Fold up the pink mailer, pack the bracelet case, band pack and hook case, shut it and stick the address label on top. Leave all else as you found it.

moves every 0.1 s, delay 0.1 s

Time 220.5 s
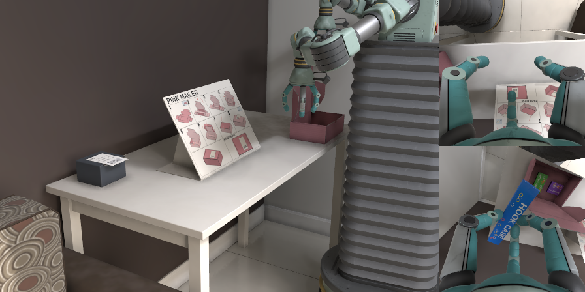C518 R615569826500600499429499429022t500474647i510513643m490512643e672527860 L568604687500600500491499400088t500551647i545474647m455474646e575547616

hold
hold
hold
hold
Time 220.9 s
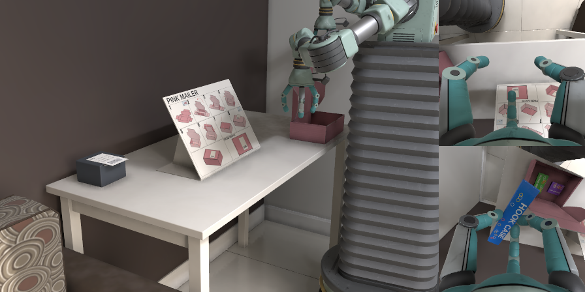C518 R614568825500600500429500429022t500474647i510513643m490512643e673527861 L568605686500600500491500400088t500551647i545474647m455474646e575547616

hold
hold
hold
hold
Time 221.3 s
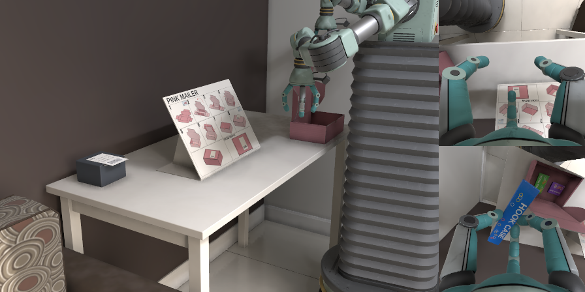C518 R615568826500600499429499429022t500474647i510513643m490512643e673527861 L568604687500600500491500400088t500551647i545474647m455474646e575547617

R494499475500509500500
R487499452500519500500
R481499431500526500500
R479499427500528500500e431489480
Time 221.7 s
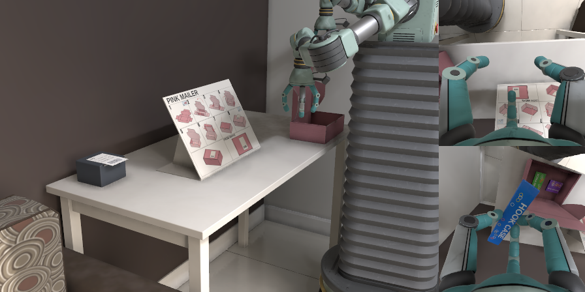C518 R613569819500600499424499436022t500474647i510513643m490512643e668526860 L568604687500600500491500400088t500551647i545474647m455474646e575547617

R480501429500528500500e431492474
R483505434500528500500
R486515444500529500500
R489526454500529500500
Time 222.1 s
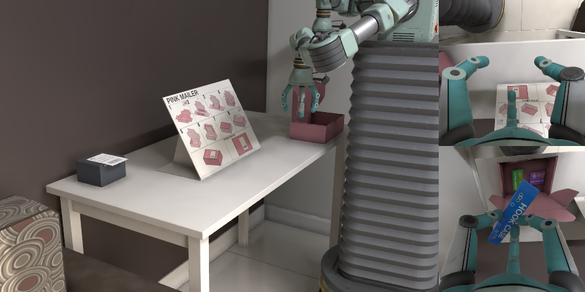C518 R605569796500600500407500464022t500474647i510513643m490512643e645522852 L568605686500600500491500400088t500551647i545474647m455474646e575547617

R492539466499529500500
R494549476499528501500e484538483
R498560487499528501500e498550488
R500568494500528501500e508558491
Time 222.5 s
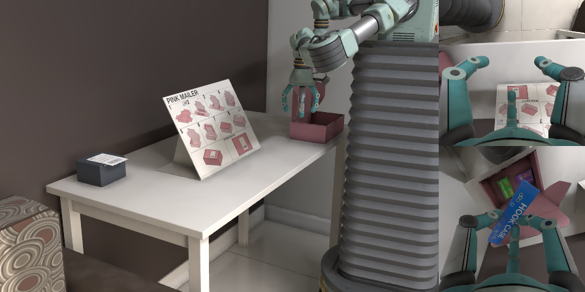C518 R601581782500600500400500497022t500474647i510513643m490512643e632527844 L568605686500600500491500400088t500551647i545474647m455474646e575547617

R502572499500528500500e515559492
R502573501500528501500e519558490
R502574501500528501500e522557488
R501570501500526501500e522551487
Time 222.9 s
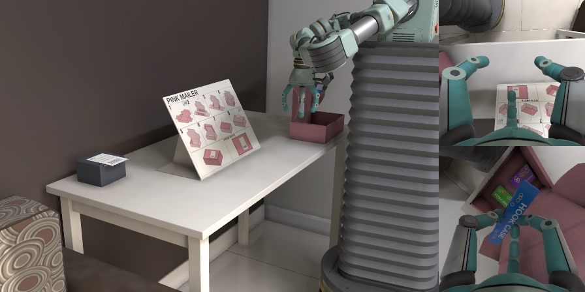C518 R601605780501600500404500530022t500474647i510513643m490512643e636546841 L568605686500600500491500400088t500551647i545474647m455474646e575547616

R501549500500519500500e516536489
R502525500e509518494
R501505500
R501499501500500501500
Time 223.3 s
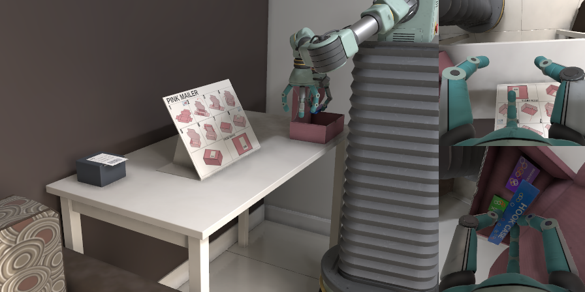C518 R601624780501600500415501552022t500474647i510513643m490512643e641560837 L568605686500600500491500400088t500551647i545474647m455474646e575547616

hold
hold
R502510501
R502522502
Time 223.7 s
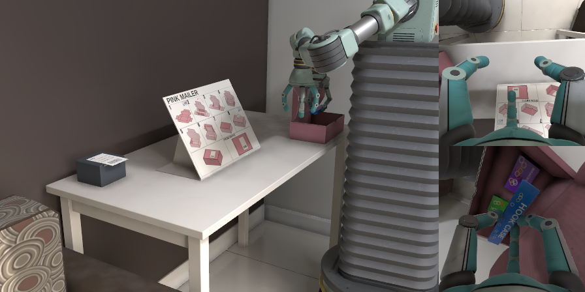C518 R601624781500600500415500552022t500474647i510513643m490512643e642560837 L568605686500600500491500400088t500551647i545474647m455474646e575547616

R502532501
R501534501
R501533500
R502531501
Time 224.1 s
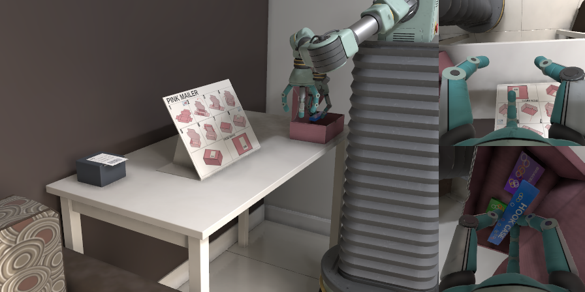C518 R601633781500600500415500552022t500474647i510513643m490512643e645565835 L568605686500600500491500400088t500551647i545474647m455474646e575547616

R502526500
R501520500
R501514500
R501510500
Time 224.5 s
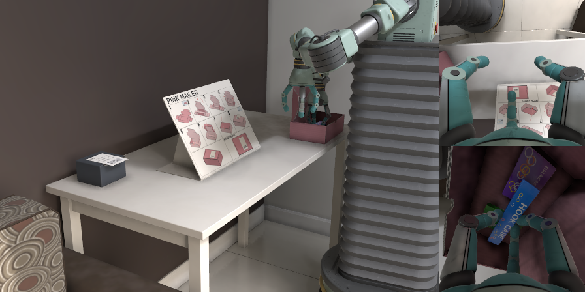C518 R601643781500600500415500552022t500474647i510513643m490512643e647571832 L568605686500600500491500400088t500551647i545474647m455474646e575547617

R501506500
hold
hold
hold
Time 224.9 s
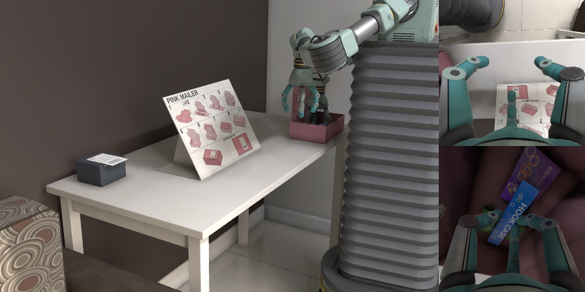C518 R601646781500600500415500552022t500474647i510513643m490512643e648572831 L568605686500600500491500400088t500551647i545474647m455474646e575547617

Rt500511496i499496499m501496499
Rt500502497i508501501m492501501
Rt500493499i518504503m483506503
Rt500490500i521505504m480507504
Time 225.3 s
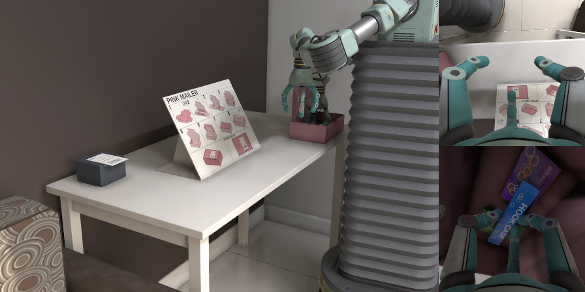C518 R601646781500600500415500552027t500473646i513514644m487514644e648572831 L568605686500600500491500400088t500551647i545474647m455474646e575547617

Rt500490501i518506503m482504503
Ri508503501m491501501
Rt500498500m497500500
Ri502500500
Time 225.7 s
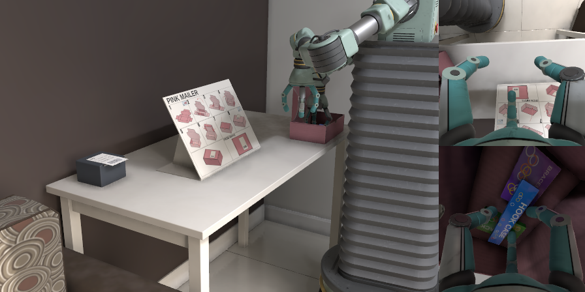C518 R601646781500600500415500552058t500463647i532518647m468518647e648572831 L568605686500600500491500400088t500551647i545474647m455474646e575547617

Rt500501500
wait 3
R502495500
R502489500
R501480501i499500500
R501472500
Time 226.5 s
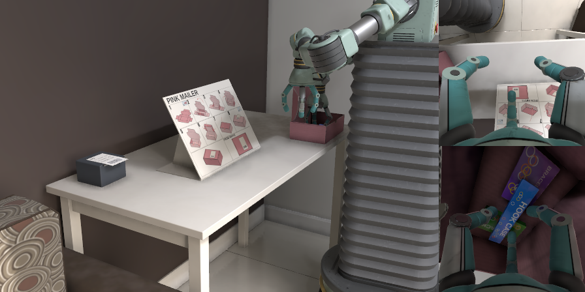C518 R601645781500600500415500552058t500464647i533518647m468519647e648572832 L568605686500600500491500400088t500551647i545474647m455474646e575547617

R501463500
R501455500
R501459500
R501473500
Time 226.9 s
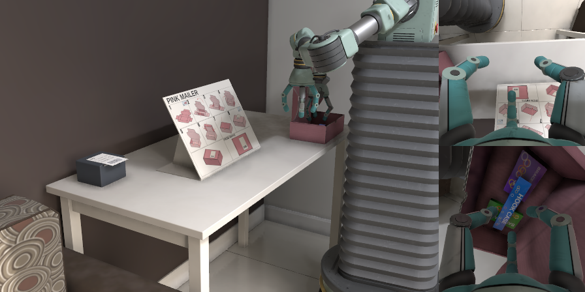C518 R601632781500600500415500552057t500464647i532518647m468519647e645566835 L568605686500600500491500400088t500551647i545474647m455474646e575547617

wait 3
R501499501
hold
hold
R501499502
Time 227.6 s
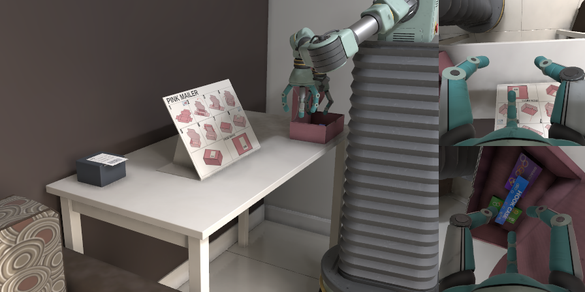C518 R601628781500600500415500552057t500464647i532518647m468519647e643562837 L568605686500600500491500400088t500551647i545474647m455474646e575547616

hold
hold
hold
R509497498505486504500t500496500i503502500m497502500 L502491517503500502500t500496500i497502500m504502500
R517495496510472507500t500492500i507504500m493504500e502505498 L503483535507501505500t500495500i496502500m504503500
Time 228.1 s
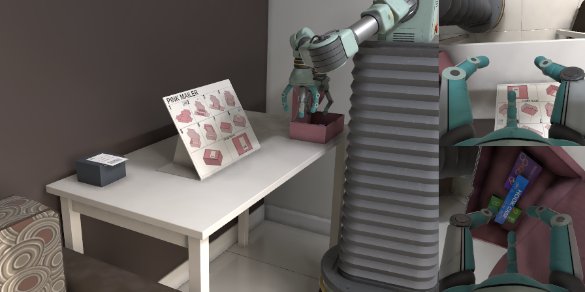C518 R601628781500600500415500552057t500464647i532518647m468519647e643562837 L568605686500600500491500400088t500551647i545474647m455474646e575547616

R523494494514461510500 L504476550509501506500i496502500m504503500
R524494494515458511500 L503475553510501507500t500500499i499500500m501500501
R524494494515458511500 L503476553509501507500t500496499i495503499m505503500
R524494495515457511500 L503477553509501507500t500497500i497502500m503501500
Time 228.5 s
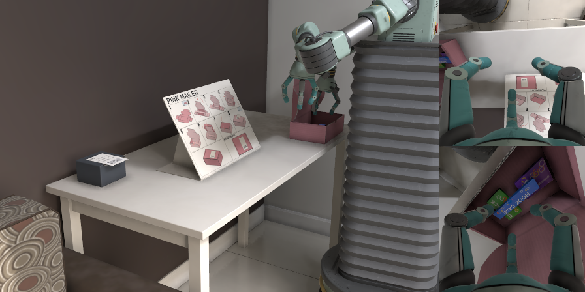C518 R607626780488599511402486517072t500456647i538522647m462522647e644564836 L568599700494599509490508401079t500547647i541476647m459476647e569549626

R524494495515458511500 L504478553509501506500t500496500i495503499m505503499
R524494496515458511500 L504478554510501506500t500500501i500501500m501500500e482507547
R521494497515458511500 L506480553510501506500t500501500i501500500m499500500e485508548
R518494499515458511500 L508480553510500507500t500501500m499499500e487508550
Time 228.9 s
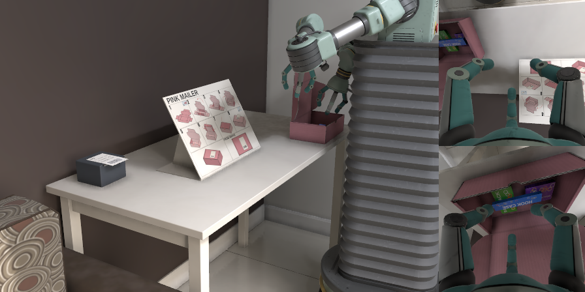C518 R614625779468593517410476464073t500456647i539522647m462522647e648567836 L569591718487597519488518402070t500544646i537479646m463478646e562550641

R514495501515458510500 L512482553510500507500e489507551
R510495503515458510500 L515483553511501507500e493507553
R505494507515457511500e508471523 L519486552511501507500e496509553
R502494509515457511500e517469527 L521487551511501507500e500511553
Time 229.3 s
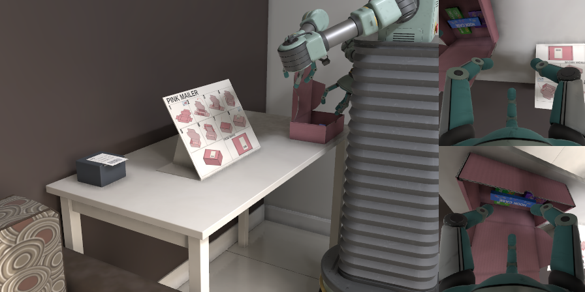C518 R618623779449585513442477422073t500456647i539522647m462522647e652564840 L572585737480593531486528405073t500545647i538478646m462478646e558552658

R499494510514457511500e528468530 L523489551512501508500
R498494510515457511500e533467530 L525489550512501508500
R497494511515457511500e536466528 L527491550513501509500
R497493511515457512500e536464525 L528492549513501509500
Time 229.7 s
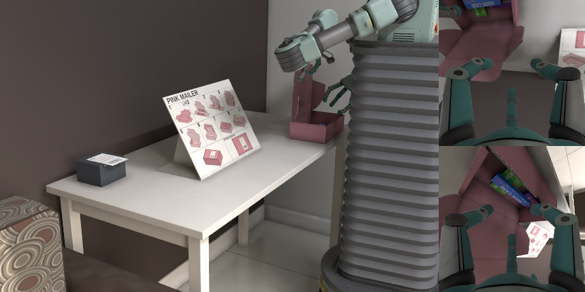C518 R618621782436577497490488401073t500456647i539522647m462522647e660555849 L579582755472586543482539410073t500545647i538478646m462478646e558556677

R497493510515457511500e536464522 L529494548514501509500
R497494510514459511500e532467517 L528494545513501509500
R498495506510471507500e522477511 L521495531510501506500
R500497502505484504500e511488505
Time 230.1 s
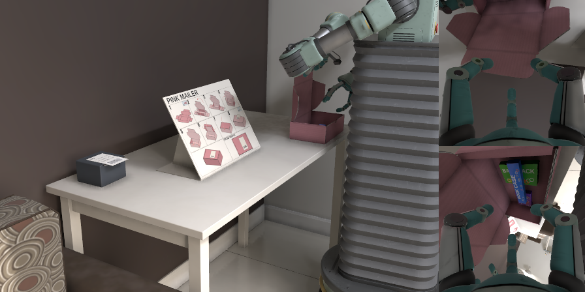C518 R617619785433571477539507408073t500456647i539522647m462522647e672543857 L588579773464575555476550417073t500545647i538478646m462478646e565563694

hold
hold
hold
hold
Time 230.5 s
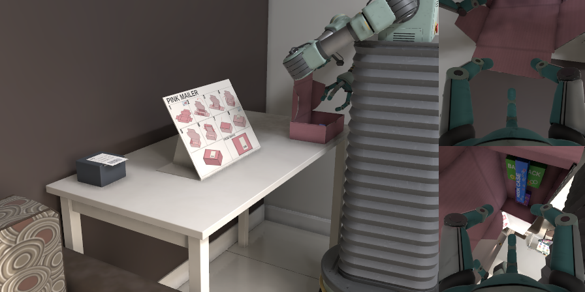C518 R616619786434569471551513415073t500456647i539522647m462522647e675540858 L591579777463571559474553419073t500545647i538478646m462478646e568566697

hold
R501499499
R500499497
R500499497
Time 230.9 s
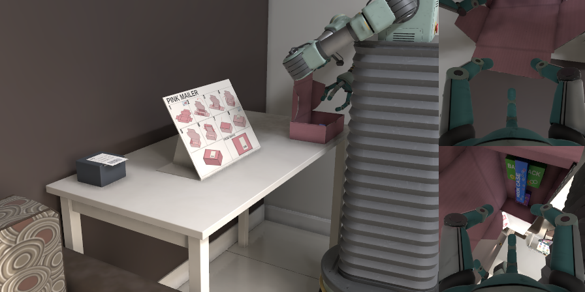C518 R616619786434569471551513415073t500456647i539522647m462522647e675540858 L591579777463571559474553419073t500545647i538478646m462478646e568566697

hold
hold
hold
hold
